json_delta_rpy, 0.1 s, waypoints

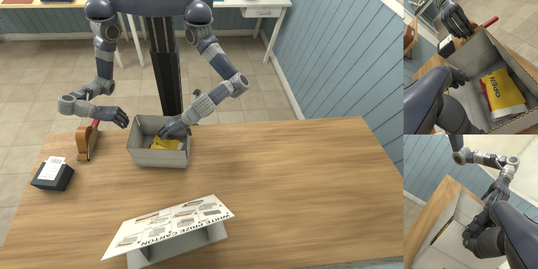R 418 -117 995, 0 50 -86, 0 86 50, 0, tips 15 41 124, 21 51 125, 4 50 125, -13 51 122, -28 53 109. L 488 131 1019, 0 0 -100, -1 100 0, 96, tips 15 12 123, 21 -105 124, 4 -107 125, -12 -107 122, -28 -103 103. Base. Camera 958 232 1745, -54 1 -84, -3 100 3

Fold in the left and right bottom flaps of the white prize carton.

{"right": {"position": {"x": 0.1, "y": 4.7, "z": -40.2}, "rotation": {"roll": -0.2, "pitch": 0.1, "yaw": 0.0}, "thumb": {"thumb_x": 0.8, "thumb_y": 2.7, "thumb_z": -0.6}, "index": {"index_x": -0.4, "index_y": -2.8, "index_z": -1.0}, "middle": {"middle_x": -0.8, "middle_y": -1.1, "middle_z": -0.6}, "ring": {"ring_x": 0.0, "ring_y": 0.6, "ring_z": 0.0}, "little": {"little_x": 0.1, "little_y": 0.3, "little_z": 0.0}}, "left": {"position": {"x": 0.3, "y": 1.1, "z": -43.2}, "rotation": {"roll": 0.1, "pitch": 0.0, "yaw": 0.0}, "thumb": {"thumb_x": 0.0, "thumb_y": 0.2, "thumb_z": 0.0}, "index": {"index_x": 0.0, "index_y": -0.2, "index_z": -0.1}, "middle": {"middle_x": 0.1, "middle_y": 0.2, "middle_z": -0.4}, "ring": {"ring_x": 0.1, "ring_y": -0.2, "ring_z": -0.1}, "little": {"little_x": 0.1, "little_y": -0.8, "little_z": -0.2}}, "base": {"forward": 0.1, "left": -0.5, "turn_left": 0.0}}
